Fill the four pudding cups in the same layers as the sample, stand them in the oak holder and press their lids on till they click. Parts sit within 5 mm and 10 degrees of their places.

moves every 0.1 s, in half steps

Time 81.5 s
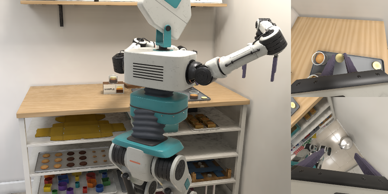C516 R644581640500600500584500445128e629527568 L591620787544586525550500413036e492552741

L470484581500474500500
L473494569500478500500
L479500552502484501500
L489500528
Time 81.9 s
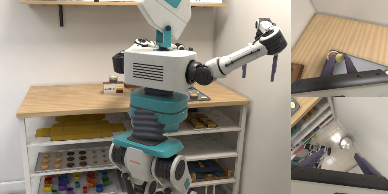C516 R644581640500600500584500445128e629527568 L585618801539587531563500422036e495554741

L498500510
L502500501500498500500
L500500500
hold
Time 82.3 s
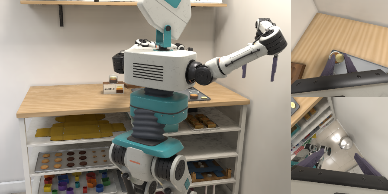C516 R644581640500600500584500445128e629527568 L585618803538587532564500423036e496554740

hold
hold
L495502515500496500500
L489504528500492500500
L491510524500494500500
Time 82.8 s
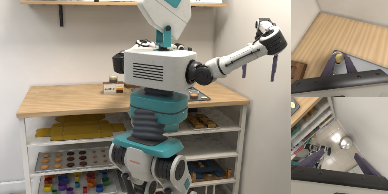C516 R644581640500600500584500445128e629527568 L583619806537587533566500425036e497555740

L493514515500496500500
L498512505
L499508502502500501514
hold
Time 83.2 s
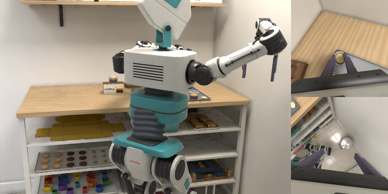C516 R644581640500600500584500445128e629527568 L583621808537587534568500426036e498557740

L500500500500500500500
hold
hold
hold
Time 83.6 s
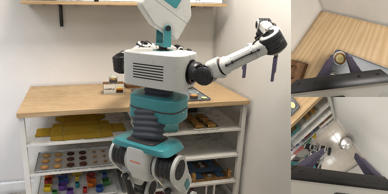C516 R644581640500600500584500445128e629527568 L583621808537587534568500426050e498557740

hold
hold
L505492485500502500500
L511484466499508502494
L517486438497514503500
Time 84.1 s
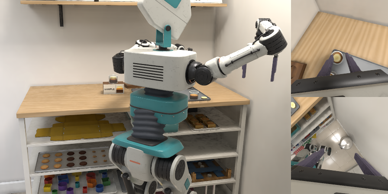C516 R644581640500600500584500445128e629527568 L584619802537587532564500424050e496555740

L525496412495520506500
L529502397495524506500
L530504391495524506500e502476496
L530506391494524508500e510478492
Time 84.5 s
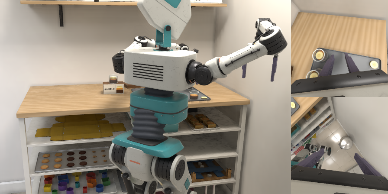C516 R644581640500600500584500445128e629527568 L590619780538590523550501414044e494550740

L530508391494526508500
L530514391494526508500
L531516393495524506500
L530520395497524507500
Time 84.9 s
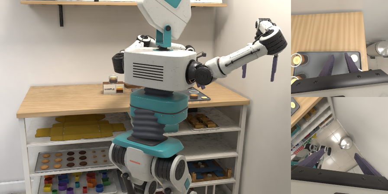C516 R644581640500600500584500445128e629527568 L597622756536592513533500406044e499547738

L526526404497522507500
L520532428498516505500
L513530453498510504500
L506520477497506501500
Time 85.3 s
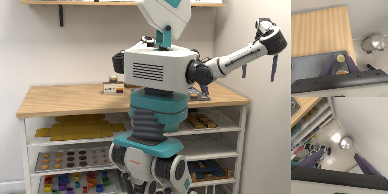C516 R644581640500600500584500445128e629527568 L601629741533594508522501403044e505549736

hold
hold
L499498502500500500500
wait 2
L500500500500500500460
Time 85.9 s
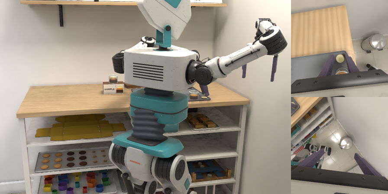C516 R644581640500600500584500445128e629527568 L601629741534594507522500402044e505550736

L500500500500500500460
L500500500500500500460
L500500500500500500460
hold
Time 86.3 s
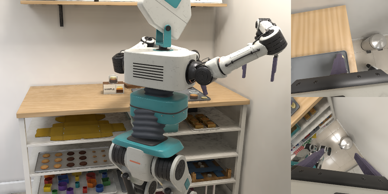C516 R644581640500600500584500445128e629527568 L601629741534594507522500402000e505550736

hold
L500502500
L500510500
L500518500
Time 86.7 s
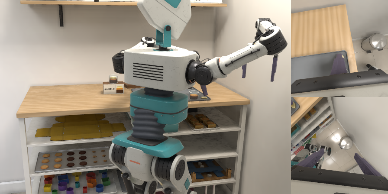C516 R644581640500600500584500445128e629527568 L601630741533594507522500402000e505550736

L502516501
L502510501
L497506507
L492502514
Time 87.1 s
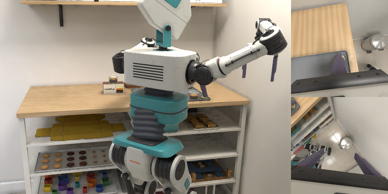C516 R644581640500600500584500445128e629527568 L601632742534594507522500402000e505551736

L490502517
L493502516
L496502509
L498502504
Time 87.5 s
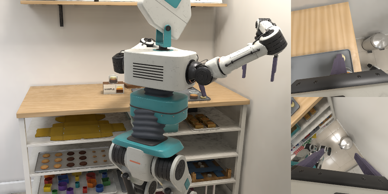C516 R644581640500600500584500445128e629527568 L599632745534594507522500402000e504552737

L499496502
L499488502500500500540
L498482499500500500540
L495484498500500500540
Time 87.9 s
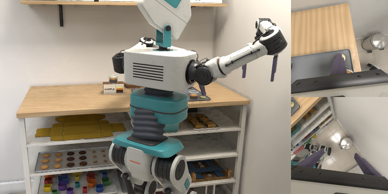C516 R644581640500600500584500445128e629527568 L599630745533594507522500402000e503551737

L495490498500500500540
L498496499500500500540
L500500500500500500523
hold
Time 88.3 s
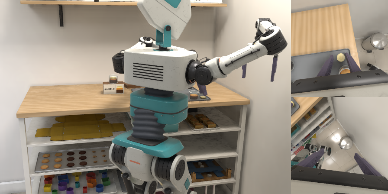C516 R644581640500600500584500445128e629527568 L598629745533594508522500402051e502550737

hold
hold
L502508496
L504518491
L503520493
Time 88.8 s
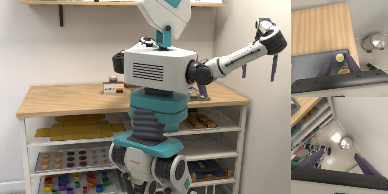C516 R644581640500600500584500445128e629527568 L599631744533594507522500402051e503551737

L501516498
L500512500
L500508500
hold
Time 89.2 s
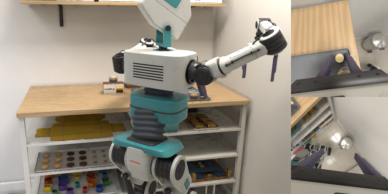C516 R644581640500600500584500445128e629527568 L599634744533594507522500402051e503552737

hold
L500500500500500500482
hold
hold
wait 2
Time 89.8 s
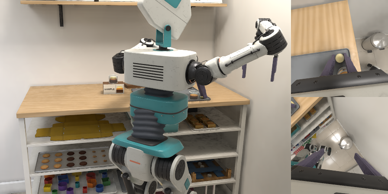C516 R644581640500600500584500445128e629527568 L599634744533594507522500402036e503552737

hold
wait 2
L500480500e502484496
L498460499
L495446498
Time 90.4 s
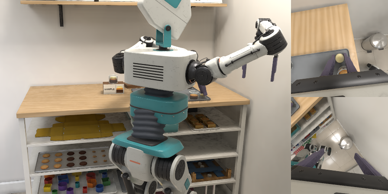C516 R644581640500600500584500445128e629527568 L599628743534594508522500402036e503549737

L488442497
L479450493
L473462488
L469476486
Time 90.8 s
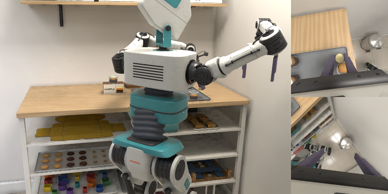C516 R644581640500600500584500445128e629527568 L594618742534594508522500402036e497543737

L471488487
L482498492
hold
L500500500
